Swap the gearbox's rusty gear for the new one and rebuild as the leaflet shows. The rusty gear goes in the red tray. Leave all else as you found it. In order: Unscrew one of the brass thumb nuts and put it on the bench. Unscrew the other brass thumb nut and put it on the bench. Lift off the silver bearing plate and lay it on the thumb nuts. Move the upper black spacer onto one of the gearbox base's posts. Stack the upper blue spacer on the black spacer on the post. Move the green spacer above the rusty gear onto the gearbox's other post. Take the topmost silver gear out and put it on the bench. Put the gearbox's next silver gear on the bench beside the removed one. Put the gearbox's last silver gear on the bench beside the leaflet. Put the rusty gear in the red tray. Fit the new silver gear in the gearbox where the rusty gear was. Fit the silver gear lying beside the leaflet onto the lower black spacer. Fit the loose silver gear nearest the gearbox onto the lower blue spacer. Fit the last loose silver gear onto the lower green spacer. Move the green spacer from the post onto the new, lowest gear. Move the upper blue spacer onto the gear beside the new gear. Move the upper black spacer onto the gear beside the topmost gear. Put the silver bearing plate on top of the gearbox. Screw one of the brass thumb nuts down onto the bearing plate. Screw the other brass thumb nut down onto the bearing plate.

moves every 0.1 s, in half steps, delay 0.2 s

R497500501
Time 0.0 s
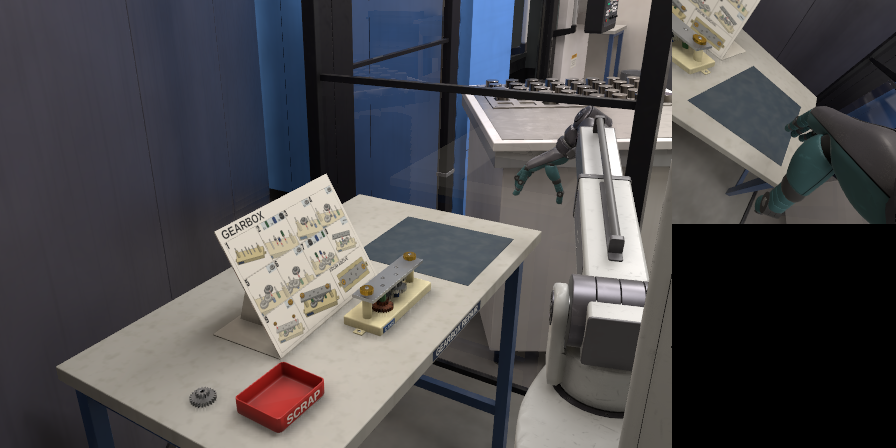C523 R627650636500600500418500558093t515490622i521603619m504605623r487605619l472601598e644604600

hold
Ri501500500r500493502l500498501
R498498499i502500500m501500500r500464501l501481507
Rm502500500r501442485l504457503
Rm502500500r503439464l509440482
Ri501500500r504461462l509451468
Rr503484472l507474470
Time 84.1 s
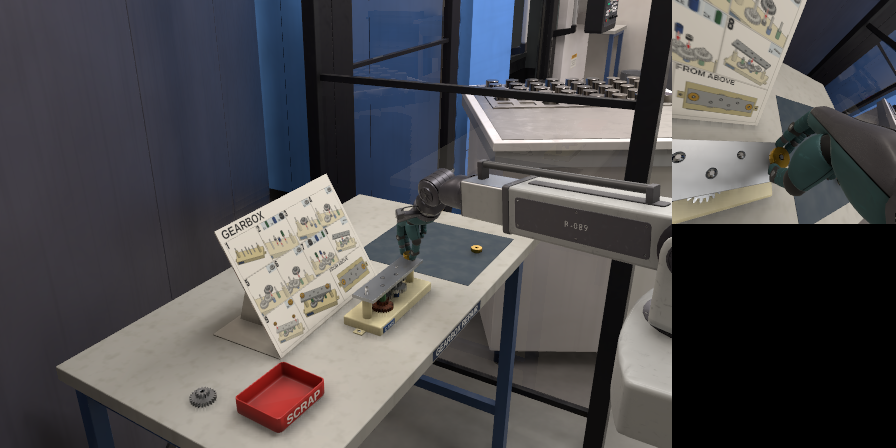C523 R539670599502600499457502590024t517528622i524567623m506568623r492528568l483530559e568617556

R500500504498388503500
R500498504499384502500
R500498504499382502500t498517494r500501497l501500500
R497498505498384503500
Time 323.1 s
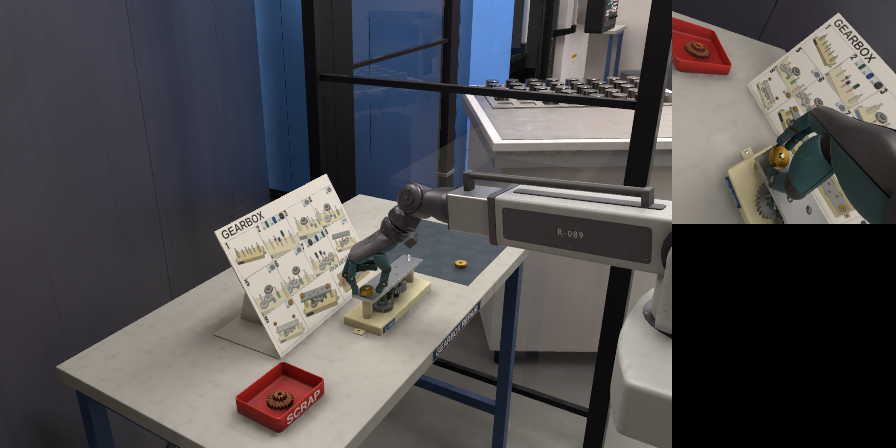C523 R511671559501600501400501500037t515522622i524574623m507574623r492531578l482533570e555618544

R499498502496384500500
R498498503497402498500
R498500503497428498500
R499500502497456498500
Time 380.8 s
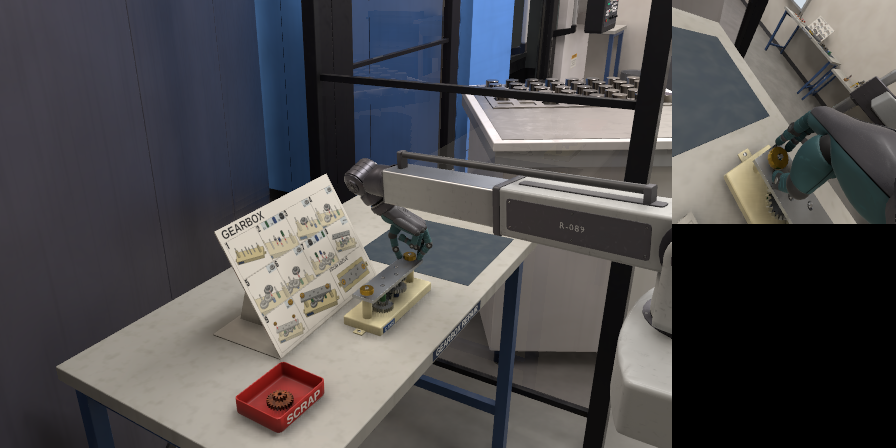C523 R540671600500600500598500482037t509521622i525574624m506573622r492529566l483531558e527618582

Rt502490500i500509500m500512500r499503507l499501507
Rt501489500i500510500m500511500l500501506
Rt501489500i500510499m500511500l500501506
Rt500492500m500507500l500501504
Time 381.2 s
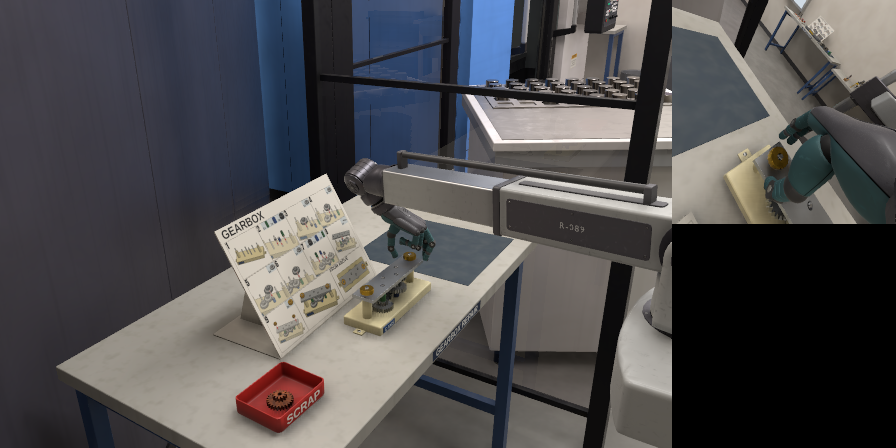C523 R540671599500600500598500482062t515510622i524586623m506588623r491531576l482531566e527618582

Rm500503500
Rt500498500m500499500
hold
R500494500
R500474500500496500500
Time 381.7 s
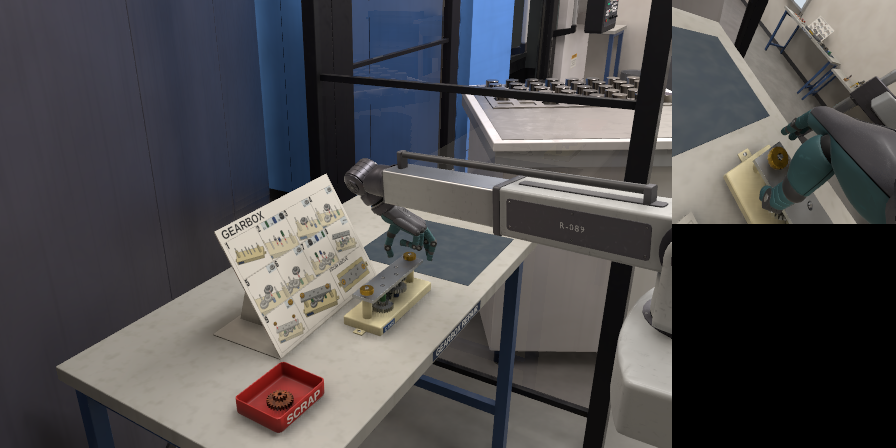C523 R540671599500600500598500482080t515500622i524594622m506596623r491532578l482532570e527618582

R502454504500490500500
R510436511500478500500
R520430521500460500500
R533434534500432500500
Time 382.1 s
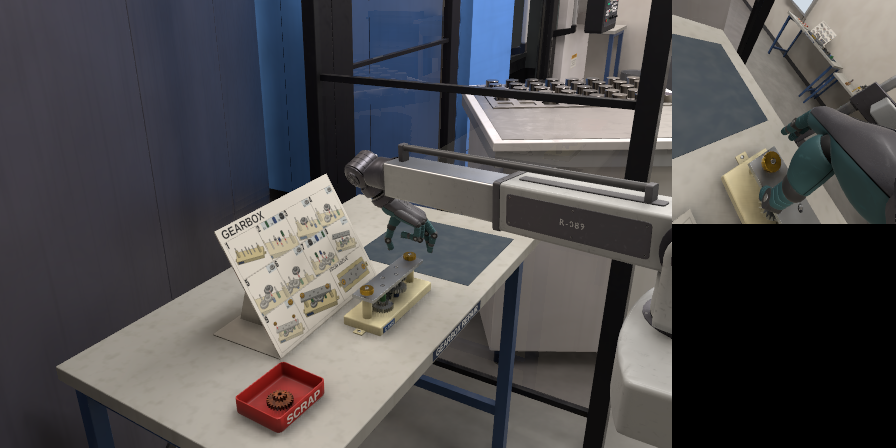C523 R540664600500600500599500487079t515500622i524594622m506595623r491532578l482532570e528614581

R544440540500408500500
R548442545502396501500
R548444545503396499500
R544446543503404499500
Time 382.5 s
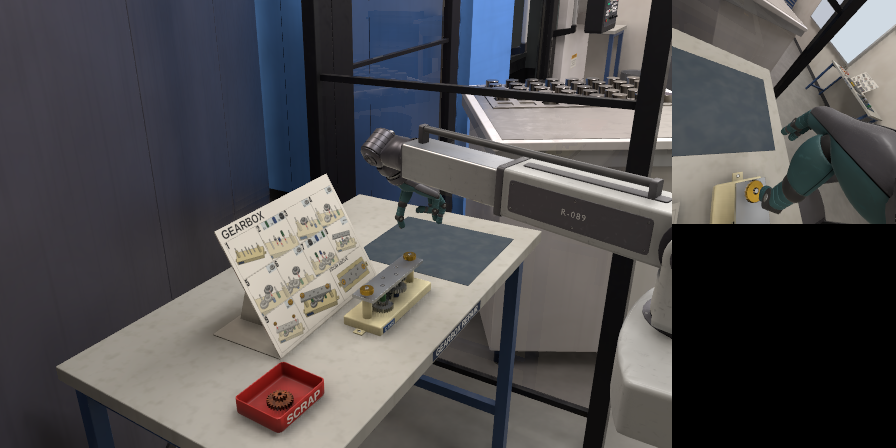C523 R547650607500600499592501540080t515500622i524594622m506595623r491532578l482532570e537602575

R538452537503414499500
R529464529502434501500
R521476520502456501500
R510490511502478501500
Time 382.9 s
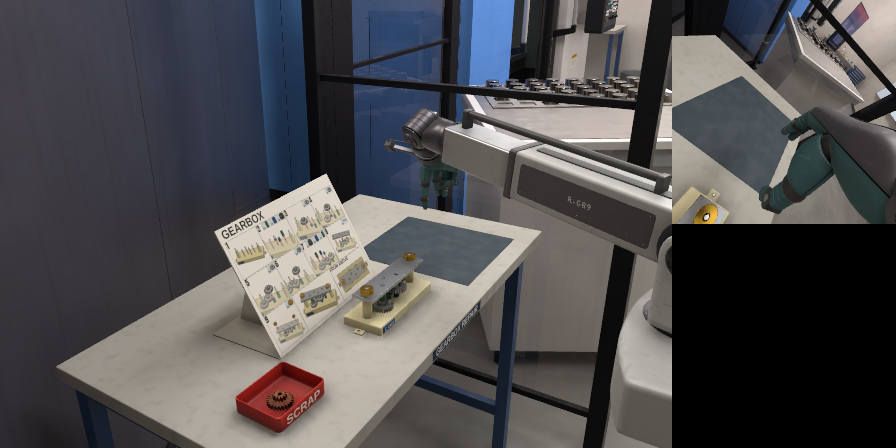C523 R556640615501600499547500588080t515500622i524594622m506595623r491532578l482532570e558592569

hold
hold
hold
hold
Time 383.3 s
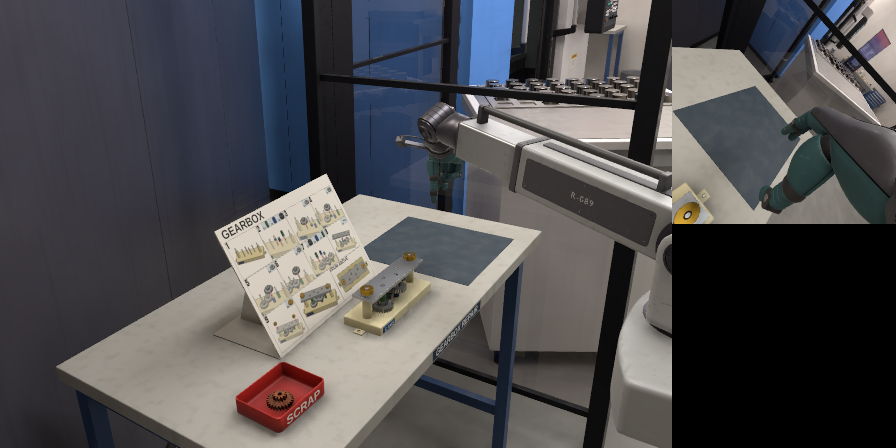C523 R558637617500600500534500594080t515500622i524594622m506595623r491532578l482532570e565590569

hold
hold
hold
hold
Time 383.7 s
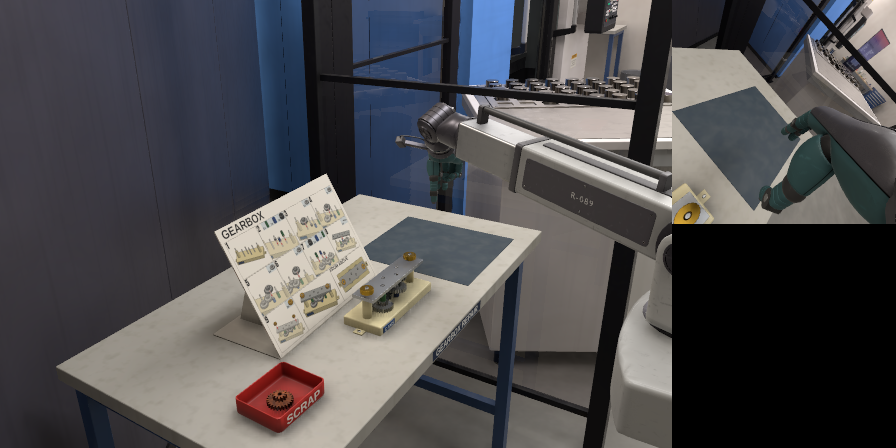C523 R558637617500600500534500594080t515500622i524594622m506595623r491532578l482532570e565590569

hold
hold
hold
hold
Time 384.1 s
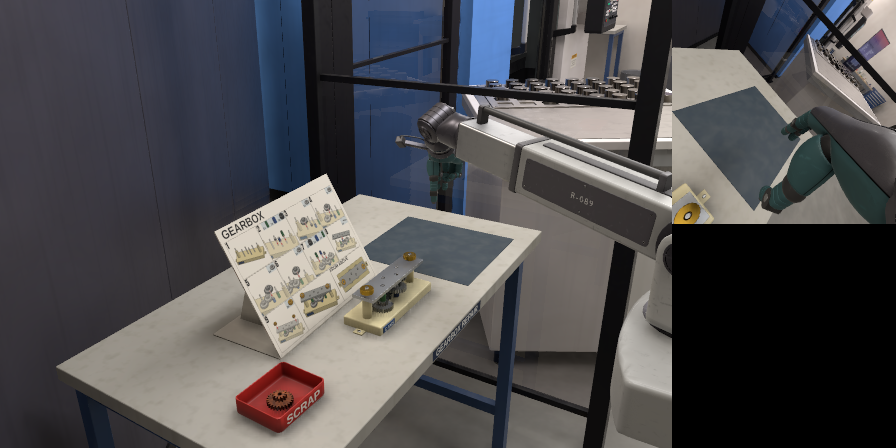C523 R558637617500600500534500594080t515500622i524594622m506595623r491532578l482532570e565590569

done
